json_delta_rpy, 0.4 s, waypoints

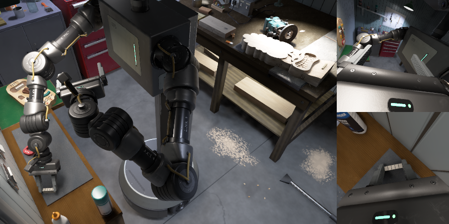R 617 89 38, 30 45 -84, 83 -56 0, 48. L 359 131 549, -35 -94 -7, -93 34 12, 110. Base. Camera 534 790 1056, -42 -53 -74, -79 61 0

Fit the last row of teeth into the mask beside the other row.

{"right": {"position": {"x": 0.5, "y": -1.1, "z": 16.8}, "rotation": {"roll": 0.0, "pitch": 0.0, "yaw": -0.5}, "grip": 0.35}, "left": {"position": {"x": 0.1, "y": -0.1, "z": 0.0}}}
